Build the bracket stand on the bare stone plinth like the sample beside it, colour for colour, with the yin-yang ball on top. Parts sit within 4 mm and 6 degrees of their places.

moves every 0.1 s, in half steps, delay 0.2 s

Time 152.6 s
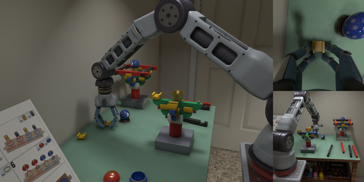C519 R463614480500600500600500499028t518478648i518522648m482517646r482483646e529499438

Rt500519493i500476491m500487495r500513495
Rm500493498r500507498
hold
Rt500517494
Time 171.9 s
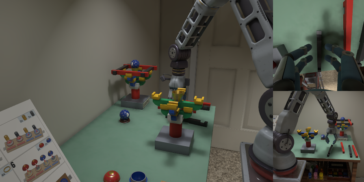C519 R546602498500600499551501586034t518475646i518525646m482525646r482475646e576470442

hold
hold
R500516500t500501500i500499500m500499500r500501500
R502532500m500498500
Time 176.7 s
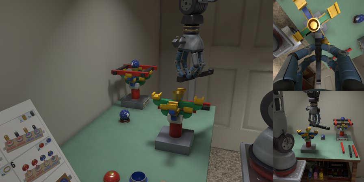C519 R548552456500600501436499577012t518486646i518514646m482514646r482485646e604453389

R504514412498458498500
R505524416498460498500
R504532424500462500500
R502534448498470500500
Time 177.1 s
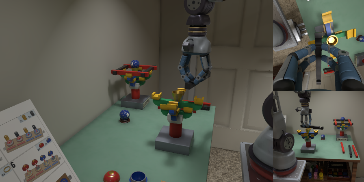C519 R548553438500600501417499556012t518486646i518514646m482514646r482485646e614454380

R501532470498478500500
R499520488
hold
hold
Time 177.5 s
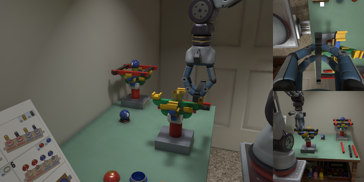C519 R549559427501600501407500536012t518486646i518514646m482514646r482485646e619454380

hold
hold
R500510502
R500518502500498500500
R500520500
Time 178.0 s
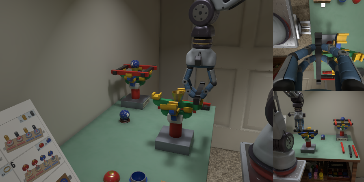C519 R549560426500600501406500535012t518486646i518514646m482514646r482485646e619454380

R500516500
R500516500
R500516500
R500510500
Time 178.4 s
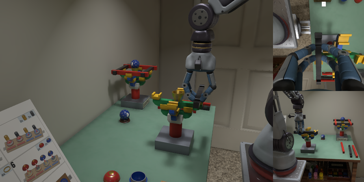C519 R549563426500600501406500534012t518486646i518514646m482514646r482485646e617454381

R500504500
hold
hold
hold
Rt500508497i500489496m500489496r500511496
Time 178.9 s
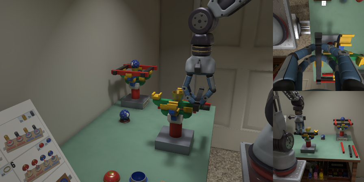C519 R549566426500600501406500534013t518485646i518515646m482514646r482485646e616454382

Rt500499500i500499500m500499500r500501500
Ri500501500m500501500r500499500
hold
Rt500500499i500501500m500501500r500500499
Rt500499500r500499500
Rt500495500i500505500m500505500r500495500
Rt500493500i500507500m500507500r500493500
Ri500506500
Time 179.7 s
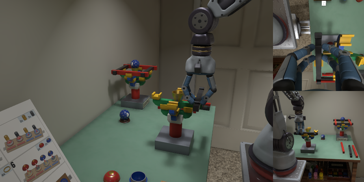C519 R549566426500600501406500534017t518483646i518517646m482516646r482483646e616454382

Rt500497500i500503500r500497500
hold
hold
hold
hold
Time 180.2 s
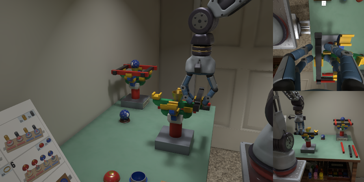C519 R549566426500600501406500534030t518477646i518523646m482523647r482477646e616454382

R500484502
R503466508500496500500t500498500i500503500m500503500r500498500
R512456538502484500500
R523462569500474500500m500502500
R530474596500466500500
R535486606500464500500
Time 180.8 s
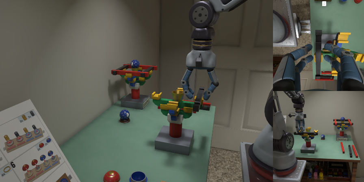C519 R550561429500600501405500530033t518476646i518525646m482525647r482476646e618454380

R536498613500462500500
R536504613500462498500
R534510612502462498500
R534514610502462498500
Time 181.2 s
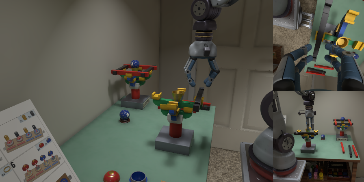C519 R556557449499600500400499507034t518475646i518526646m482525647r482475646e609453382

R534520610502462498500
R534524612502462500500
R534528610502462500500
R534532608500462498500
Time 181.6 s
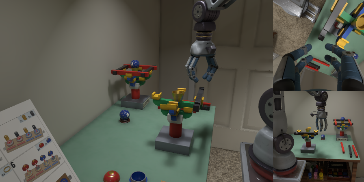C519 R563559471500600500402500481034t518475646i518526646m482525647r482475646e600453396

R535536606500462498500
R533542606502462500500
R531548602502462500500
R530554598502462500500
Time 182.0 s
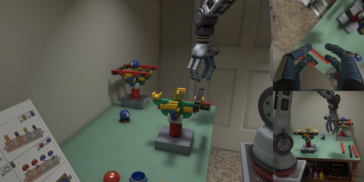C519 R570565493500600500410500456034t518475646i518526646m482525647r482475646e595456415

R530562596502462498500
R528570590502462500500
R526580579500462500500
R523588569500462500500
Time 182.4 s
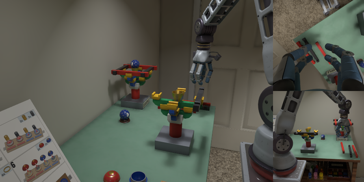C519 R577576513500600500425500434034t518475646i518526646m482525647r482475646e593463435

R516596554502464498500
R512598540502466500500
R506582523502472500500
R503558510502480500500
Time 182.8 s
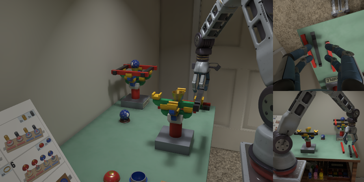C519 R581593527500600499445500417034t518475646i518526646m482525647r482475646e593474453

R500530502
hold
R500502500500500500500
hold
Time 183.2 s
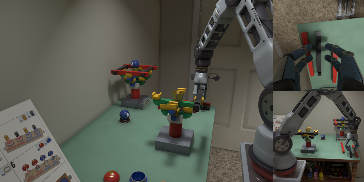C519 R582605531500600500458500409034t518475646i518526646m482525647r482475646e593480461

hold
R500516498t500503500i500497500m500497500r500502500
R500532496t500504500i500495500m500495500r500504500
R498542496t500504500
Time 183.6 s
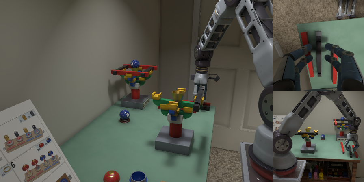C519 R582606531500600500458500409034t518475646i518526646m482525647r482475646e593481461

R500536500t500504500i500496500m500496500r500504500
R500524502t500501500m500497499r500502500
Rt500506498i500491497m500490497r500509498
Rt500501500i500499500m500499500r500501500
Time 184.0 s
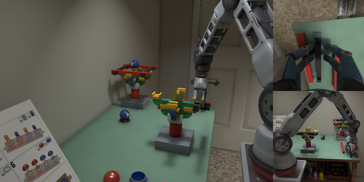C519 R582613530500600500458500409025t518479646i518521646m482521647r482479646e592484464

Rt500503499i500496499m500496499r500503499
Rt500506498i500491497m500491497r500509497
Rt500513495i500481492m500481492r500518493
Rt500514495i500481492m500481492r500519492
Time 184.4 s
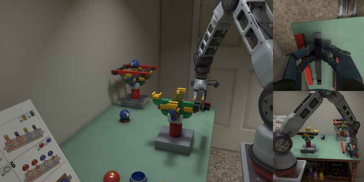C519 R582614530500600500458500409018t518482646i518517646m482516646r482483645e592484465

hold
Rt500512495
hold
hold
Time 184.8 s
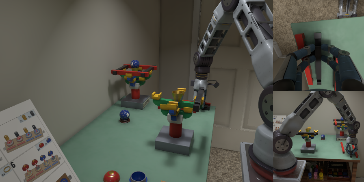C519 R582614530500600500458500409012t518485645i518514645m482514645r482485645e592484465

R500480500
R500456498500502500500
R498424498500508500500
R495406493500516500500
R486392484500526500500
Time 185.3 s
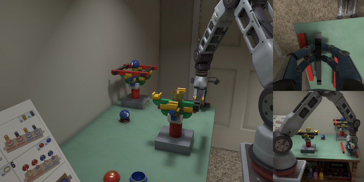C519 R582609530500600500457500410012t518485645i518514645m482514645r482485645e592482463

R477394469500532500500
R467402456500536500500
R460410445500536500500
R451422436500536500500
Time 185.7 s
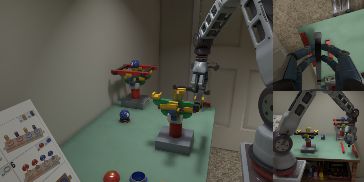C519 R579588526500600501441501419012t518485645i518514645m482514645r482485645e593473451

R446430428498536500500
R440440423498536502500
R436446421500536502500
R435454418500536500500
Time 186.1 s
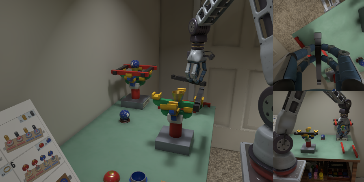C519 R569572513500600501423501437012t518485645i518514645m482514645r482485645e591464435

R435458416500536500500
R435464414498536502500
R433468412498536502500
R431474412500536500500
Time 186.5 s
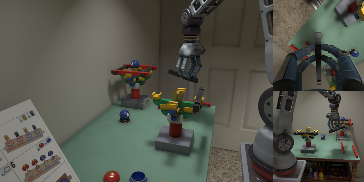C519 R556563496500600501409501458012t518485645i518514645m482514645r482485645e590458421

R431476412500536500500
R431480410500536502500
R431484412500536502500
R429488410500536502500
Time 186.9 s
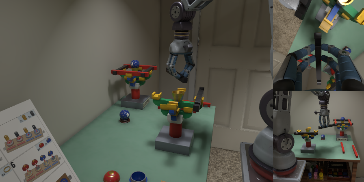C519 R542558479501600501402501481012t518485645i518514645m482514645r482485645e590455409

R429490412498538502500
R429496410498538502500
R431500410498536502500
R431508412500534502500
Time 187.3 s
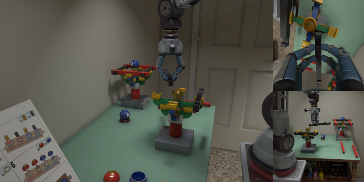C519 R528556461500600501400500507012t518485645i518514645m482514645r482485645e591454402

R437514419500534500500
R452522438500528500500
R470524462498520502500
R488518485498510502500
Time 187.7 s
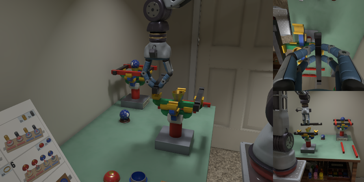C519 R515557444501600502405500530012t518485645i518514645m482514645r482485645e588454399

R494508495
hold
hold
hold
hold
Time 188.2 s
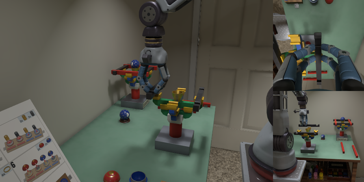C519 R512560440500600501407500536012t518485645i518514645m482514645r482485645e586455399

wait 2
R500508500
R500516500
R500520500
R500516500
R500516500
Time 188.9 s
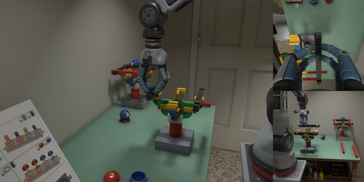C519 R512562440500600501407500536012t518485645i518514645m482514645r482485645e585455400

R500516500
R500512500
hold
hold
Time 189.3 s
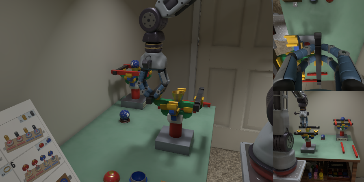C519 R512565440500600501407500536012t518485645i518514645m482514645r482485645e584455401

Ri500484493r500518492
hold
Rt500506498i500491497m500491497r500509497
Rt500499500i500499500m500499500r500501500
Ri500501500m500501500r500499500
hold
Rt500500499i500501500m500501500r500499500
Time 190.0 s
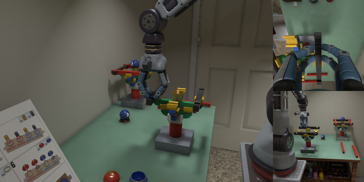C519 R512566440500600501407500536014t518484645i518514645m482514645r482484645e583455401

Rt500499500
Rt500497500i500503500m500503500r500497500
Rt500497500
Rt500498500i500503500m500503500
Rt500498501i500503501m500503501r500498501
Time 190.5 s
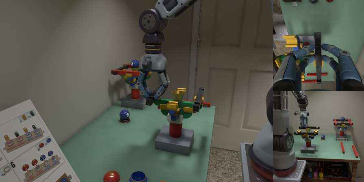C519 R512566440500600501407500536018t518482645i518516645m482516645r482482645e583455401

Rt500498501i500503501m500503501r500498501
Rt500498501i500503501m500503501r500497501
Rt500498501i500503501
Rm500502500
hold
R500498500m500501500
R500482500
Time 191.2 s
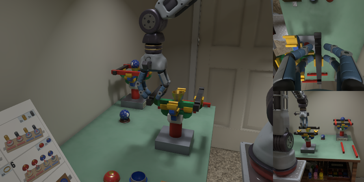C519 R512566440500600501407500536029t518477647i518522647m482522646r482478646e583455401

R504464504500496500500t500498500i500502500m500502500r500498500
R514442520500486500500t500497500i500503500m500503500r500497500
R528436539500474500500
R545450563500468500500
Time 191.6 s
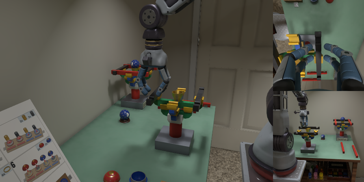C519 R512561441500600501406500534031t518476647i518523647m482523646r482477646e585455400

R560476581500464498500
R566500592500464498500
R568514594500464498500
R566528592500464498500
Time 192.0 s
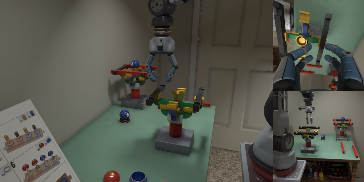C519 R522553454500600501401500512035t518474647i518525647m482525646r482475646e590454399

R566532592500462500500
R565538590500462500500
R565538590502464500500
R563542587502464498500
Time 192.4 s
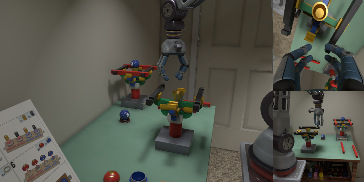C519 R536558473500600500401500487035t518474647i518526647m482525646r482475646e590455405

R563544587502464498500
R561548587500462498500
R561548585500462500500
R561550585500464500500
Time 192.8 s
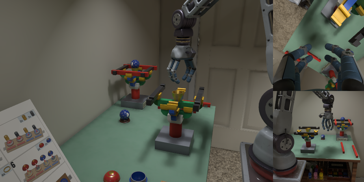C519 R548567490500600500407500463035t518474647i518526647m482525646r482475646e588457416

R561552583502464500500
R561554583502464498500
R559554583502464498500
R559556583502464500500
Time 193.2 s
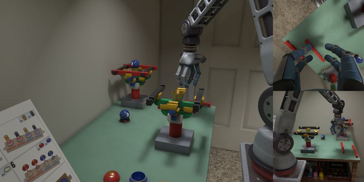C519 R561577507500600500420499440035t518474647i518526647m482525646r482475646e588462431

R558558581502464500500
R558562581500464500500
R556564579500462498500
R554566574502464500500
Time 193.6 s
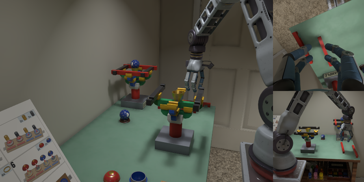C519 R571587522500600500435500424035t518474647i518526647m482525646r482475646e589470446

R549564568502466500500
R537558552502474500500
R523544533502482498500
R511524513502490500500
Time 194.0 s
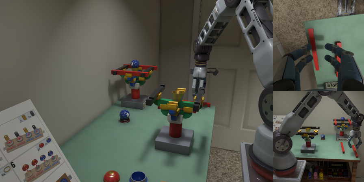C519 R583601538500600500458499409035t518474647i518526647m482525646r482475646e593481462

R504508504500496500500
hold
hold
hold
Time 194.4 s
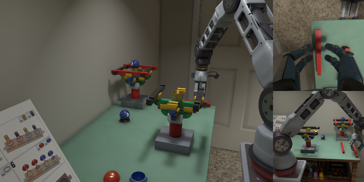C519 R585606541500600500463500407035t518474647i518526647m482525646r482475646e594486467

hold
R498518500t500502500i500498500m500499500r500501500
R498534500m500498500
R498544500t500507498i500490497m500491498r500509498
R500538500t500502500i500498500m500498500r500502500
R500526500t500504499i500495499m500496499r500505499
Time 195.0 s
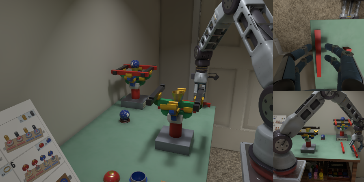C519 R585608541500600500463500407033t518475647i518525647m482525646r482475646e594487468

Rt500498501i500503501m500502501r500498501
hold
Rt500500501i500500501m500500501r500499501
Rt500505500i500496500m500496500r500504500
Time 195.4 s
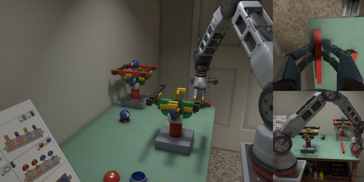C519 R585614541500600500463500407024t518479646i518520646m482521646r482480646e593490470

Ri500496500r500504500
Rt500506500i500495500m500495500r500505500
Rt500505500i500496500m500496500r500504500
Rt500505500i500496500m500496500r500504500
Rt500501500i500499500m500495500r500504500
